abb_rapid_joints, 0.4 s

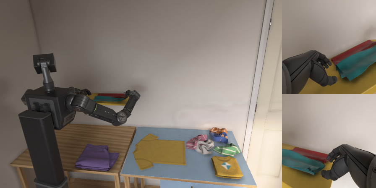R joints 38 34 -9 75 89 -57 -14, 652 -257 1221, 21 70 -68, 88 16 44, 33, tips 13 16 104, 17 62 105, 3 62 105, -11 62 103, -23 64 92. L joints 34 25 -36 116 5 -70 59, 591 86 1219, 46 -30 -83, -89 -16 -44, 33, tips 13 -16 105, 18 -62 105, 3 -62 105, -10 -62 102, -23 -64 91. Torso joints 939. Base. Camera -928 -1002 1906, 87 33 -36, 33 -94 -5
T_ROB_R: MoveAbsJ [37.9,34.3,-9.0,74.6,88.5,-56.8,-14.3], vmax, fine, tool0;
T_ROB_R: g_MoveTo 33.3;
T_ROB_R: Set_thumb [12.7,16.4,104.3];
T_ROB_R: Set_index [17.3,62.3,105.5];
T_ROB_R: Set_middle [3.2,62.1,105.0];
T_ROB_R: Set_ring [-10.9,62.4,102.7];
T_ROB_R: Set_little [-23.0,63.9,92.2];
T_ROB_L: MoveAbsJ [34.3,25.3,-36.1,116.0,5.5,-70.5,59.4], vmax, fine, tool0;
T_ROB_L: g_MoveTo 33.5;
T_ROB_L: Set_thumb [12.7,-16.1,104.5];
T_ROB_L: Set_index [17.8,-62.3,105.4];
T_ROB_L: Set_middle [3.2,-62.1,105.0];
T_ROB_L: Set_ring [-10.3,-62.4,102.1];
T_ROB_L: Set_little [-22.8,-63.9,91.4];
Set_torso [938.7];
Set_base [0.0,0.0,0.0];

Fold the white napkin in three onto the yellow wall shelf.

T_ROB_R: MoveAbsJ [33.1,39.0,-6.7,87.0,85.6,-54.3,-7.7], vmax, fine, tool0;
T_ROB_R: g_MoveTo 33.5;
T_ROB_R: Set_thumb [12.5,16.0,104.2];
T_ROB_R: Set_index [17.1,63.1,105.1];
T_ROB_R: Set_middle [3.2,62.2,105.0];
T_ROB_R: Set_ring [-10.9,62.5,102.6];
T_ROB_R: Set_little [-23.5,63.5,91.9];
T_ROB_L: MoveAbsJ [34.7,26.5,-36.2,123.8,3.8,-75.7,60.3], vmax, fine, tool0;
T_ROB_L: Set_thumb [12.7,-15.8,104.4];
T_ROB_L: Set_index [17.8,-61.9,105.9];
T_ROB_L: Set_middle [3.2,-62.7,105.7];
T_ROB_L: Set_ring [-11.1,-61.9,102.5];
T_ROB_L: Set_little [-23.5,-63.8,91.6];
